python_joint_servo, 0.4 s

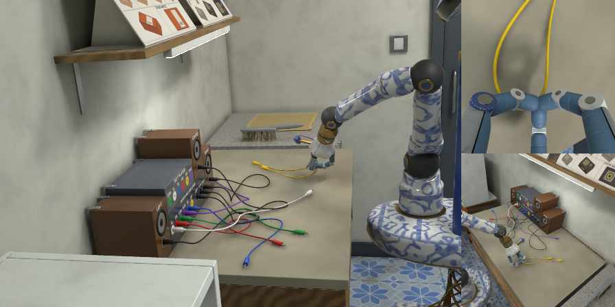R joints -108 26 -107 133 -4 35 119, 418 -37 35, 34 -43 -84, -43 -86 27, 0, tips 0 -7 133, 6 4 134, -6 5 133. Torso joints 380. Base. Camera 29 1753 687, 35 -89 -30, -94 -34 -8
arm.servo_j([-1.891, 0.451, -1.875, 2.329, -0.066, 0.609, 2.073])
arm.gripper.move(0.000)
arm.move_thumb(0.000, -0.007, 0.133)
arm.move_index(0.006, 0.004, 0.134)
arm.move_middle(-0.006, 0.005, 0.133)
torso.move(0.380)
base.move(0.000, 0.000, 0.000)

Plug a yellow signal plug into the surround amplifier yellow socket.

arm.servo_j([-1.888, 0.449, -1.873, 2.329, -0.067, 0.608, 2.072])
arm.move_thumb(0.000, -0.001, 0.129)
arm.move_index(-0.002, 0.000, 0.127)
arm.move_middle(0.000, 0.000, 0.128)
base.move(-0.016, 0.060, -0.001)
